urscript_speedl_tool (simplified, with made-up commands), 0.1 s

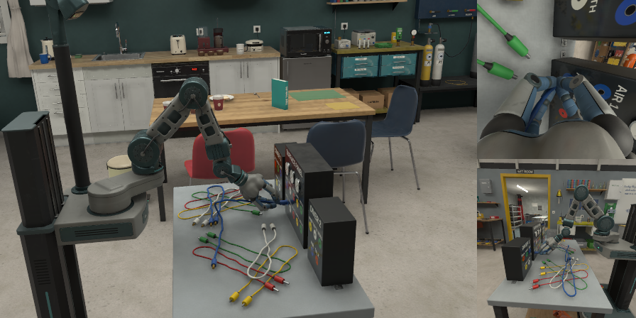R 112 796 1668, 73 66 18, 62 -53 -58, 0, tips 0 -10 157, 8 0 159, 0 9 157, -16 0 154. Base. Camera 862, -1 35 94, 100 3 0

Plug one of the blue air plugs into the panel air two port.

speedl(in_tool([-0.018, -0.030, -0.003, -0.05, -0.15, 0.07]), a=5)
rq_move(255)
set_thumb([0.000, 0.000, 0.000])
set_index([0.000, 0.000, 0.000])
set_middle([0.000, 0.000, 0.000])
set_ring([0.000, 0.000, 0.000])
set_base([0.000, 0.000, 0.00])
